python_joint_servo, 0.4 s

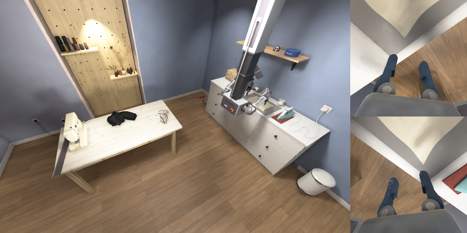R joints 138 5 36 77 54 -57 -78, 455 -149 132, -1 0 -100, 81 -59 0, 45. L joints 140 2 32 78 45 -59 -70, 457 131 132, 0 0 -100, -81 -58 0, 46. Torso joints 399. Base. Camera -1402 -927 1303, 35 65 -68, 88 -47 0
right.servo_j([2.411, 0.092, 0.621, 1.345, 0.944, -0.993, -1.357])
right.gripper.move(0.045)
left.servo_j([2.439, 0.030, 0.557, 1.356, 0.779, -1.037, -1.228])
left.gripper.move(0.046)
torso.move(0.399)
base.move(0.000, 0.000, 0.000)

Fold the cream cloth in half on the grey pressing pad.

right.servo_j([2.284, 0.031, 0.509, 1.247, 0.751, -0.970, -1.627])
right.gripper.move(0.029)
left.servo_j([2.252, -0.132, 0.465, 1.132, 0.593, -1.066, -1.439])
left.gripper.move(0.029)
